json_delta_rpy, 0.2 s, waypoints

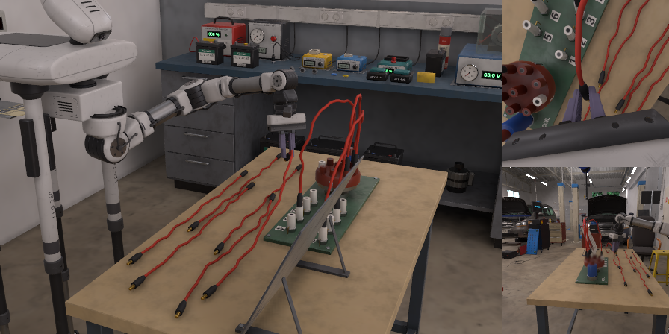R 746 221 970, 14 -17 -98, -79 -61 -1, 14. Base. Camera 1331 -1377 1566, -38 86 -35, 91 41 0

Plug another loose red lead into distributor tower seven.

{"arm": {"position": {"x": 24.2, "y": 5.6, "z": 7.3}, "rotation": {"roll": -8.1, "pitch": -6.7, "yaw": 3.0}, "grip": 0.00}}
